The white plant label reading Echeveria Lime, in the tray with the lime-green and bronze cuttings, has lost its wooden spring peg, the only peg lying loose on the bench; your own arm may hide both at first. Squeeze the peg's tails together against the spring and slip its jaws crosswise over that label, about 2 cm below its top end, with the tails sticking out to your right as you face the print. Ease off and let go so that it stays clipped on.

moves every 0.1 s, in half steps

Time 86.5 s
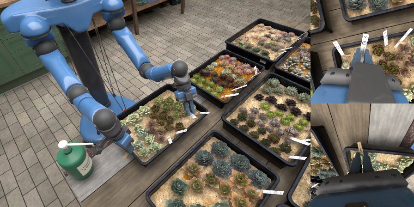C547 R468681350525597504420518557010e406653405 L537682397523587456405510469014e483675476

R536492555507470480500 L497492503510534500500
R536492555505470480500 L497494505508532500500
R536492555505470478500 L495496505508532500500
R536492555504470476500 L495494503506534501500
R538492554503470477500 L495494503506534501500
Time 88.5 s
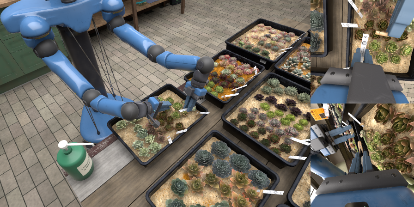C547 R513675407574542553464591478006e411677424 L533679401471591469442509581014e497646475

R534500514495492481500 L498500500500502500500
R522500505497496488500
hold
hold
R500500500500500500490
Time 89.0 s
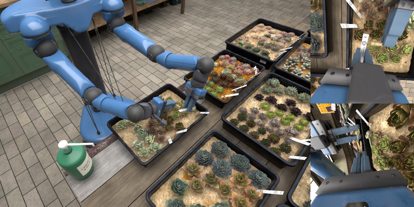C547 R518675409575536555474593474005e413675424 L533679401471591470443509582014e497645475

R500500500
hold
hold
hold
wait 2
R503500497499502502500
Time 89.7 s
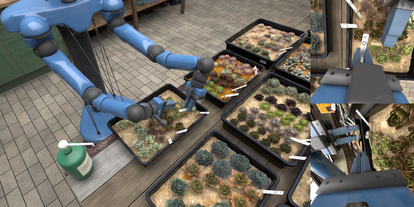C547 R518675409575536555474593474004e413675424 L533679401471591470443509582014e497645475

R508500492497502503500
R509500487
R509498487
R507498488
R507496488
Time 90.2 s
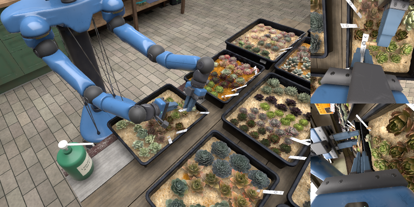C547 R520675406575538554472592473004e414670423 L533679401471591470443509582014e497645475

R506498490
R504498493
hold
hold
hold
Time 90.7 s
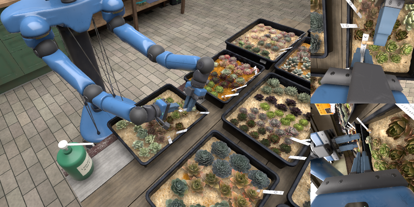C547 R521675404575538554472592473004e415667422 L533679401471591470443509582014e497645475

R500500500500500500513
hold
hold
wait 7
R500500502
hold
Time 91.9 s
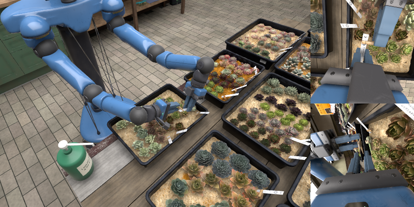C547 R521675404575538554472592473017e415667422 L533679401471591470443509582014e497645475

R500500502
hold
hold
R500498500500500500483
hold
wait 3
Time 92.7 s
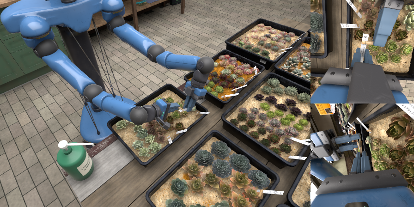C547 R521675405575538554472592473004e415667422 L533679401471591470443509582014e497645475

hold
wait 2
R499500502
R497500505498502500500
R494498508498504500500
R492498510500504500500
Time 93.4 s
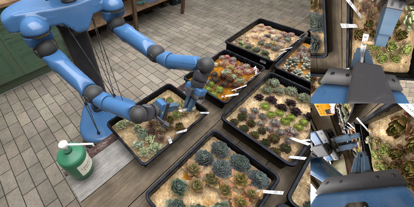C547 R521675405576539552472592473004e415670423 L533679401471591470443509582014e497645475

R492498510500504500500
R494500508
hold
hold
hold
R501498498500500498500
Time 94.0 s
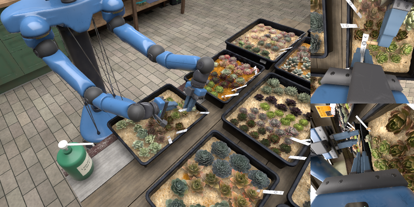C547 R520675407577539551471592473004e413674424 L533679401471591470443509582014e497645475

R503498495499500496500
R502500493
R504500493
R504498493
R503498495
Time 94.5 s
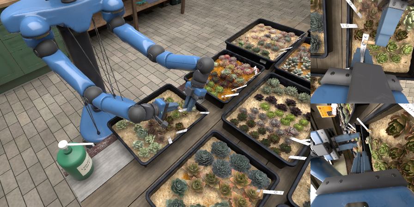C547 R521675405577538551473592473004e414672423 L533679401471591470443509582014e497645475

R501498498
R501498498
hold
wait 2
R500500500500500500513
hold
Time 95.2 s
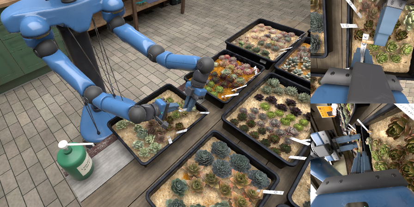C547 R521675404577538551473592473004e414671423 L533679401471591470443509582014e497645475

hold
hold
hold
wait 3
R491496504500500500509
R480494509500500500523
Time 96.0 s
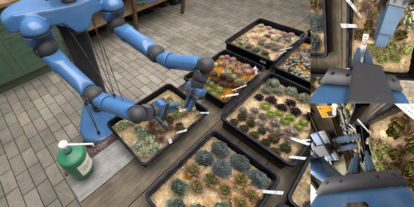C547 R520675405577538551473592473017e414672423 L533679401471591470443509582014e497645475

R467492508 L502500500502492500500
R456490507 L501500498503480497500
R451486500 L501502496503472497500
R447482494 L503502495503466497500
R453482493 L505502495503464497500
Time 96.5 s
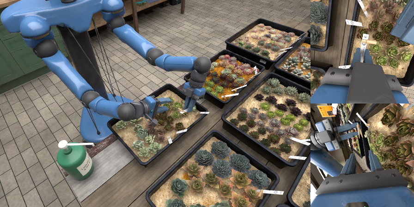C547 R509672405578538550472592473040e407681424 L534679400479592467428508569014e495652475

R461486493500498500500 L503502495501464498500
R473488492 L505502495500462498500
R482492494 L505502495500462498500
L505502495500464498500
L503502495498464499500
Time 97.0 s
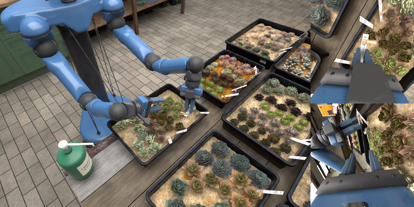C547 R502669404577538551473592473040e404683422 L535680399494592462409510539014e491661475

L503504497498464499500
L505506497496462499500
L505506495493462498500
L503506495494464499500
L503506495494464499500
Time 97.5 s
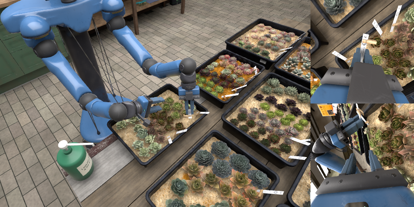C547 R502669404577538551473592473040e404683422 L536682397509591458401511504014e487669475

L503506495494464499500
L503510495492464500500
L503512495489464499500
L503514495487466499500
L505514497488466501500
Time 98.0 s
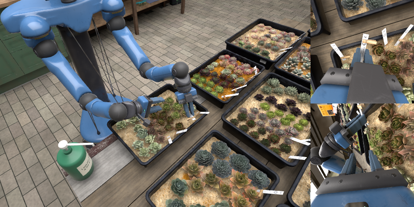C547 R502669404577538551473592473040e404683422 L537685396524587456406510469014e482676476

L506518499488466501500
L504520499485466499500
L502522500484466500500
L502522500484468500500
L502522501488474501500
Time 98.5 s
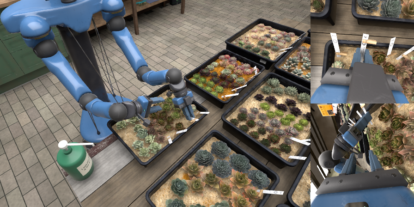C547 R502669404577538551473592473040e404683422 L538691396538580454421503439014e477684479

L502520500492482500500
L500518500494490499500
L498514500
L500510500500500500500
L500506500
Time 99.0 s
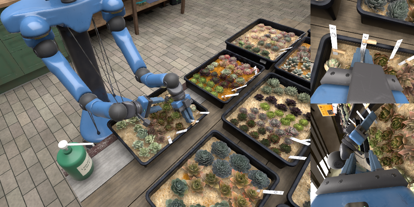C547 R502669404577538551473592473040e404683422 L539695395542578454426500432014e475688480

hold
hold
L500502502500500500514
hold
hold
L500500500
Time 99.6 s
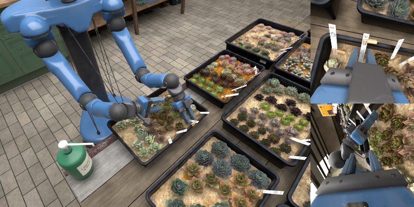C547 R502669404577538551473592473040e404683422 L539696396542578454426500432028e475688480

hold
hold
hold
hold
L495488505
L489474513
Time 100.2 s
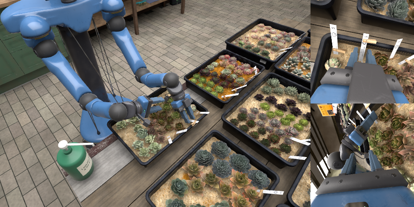C547 R502669404577538551473592473040e404683422 L538694396542578454426500432028e475688480

L480456519
L477442524500500500522
L476428527
L476424527
L479436524
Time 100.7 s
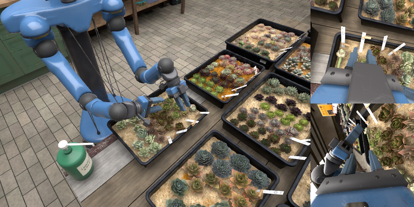C547 R502669404577538551473592473040e404683422 L532677403542578454426500432036e475686479

L485456516
L494476508
hold
hold
hold
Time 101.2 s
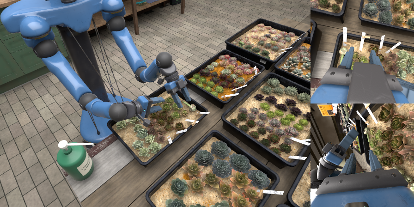C547 R502669404577538551473592473040e404683422 L530672405542578454426500432050e475684477

hold
hold
hold
hold
hold
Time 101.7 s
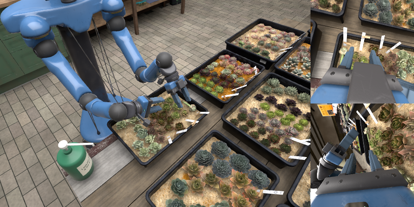C547 R502669404577538551473592473040e404683422 L530672405542578454426500432050e475684477

done
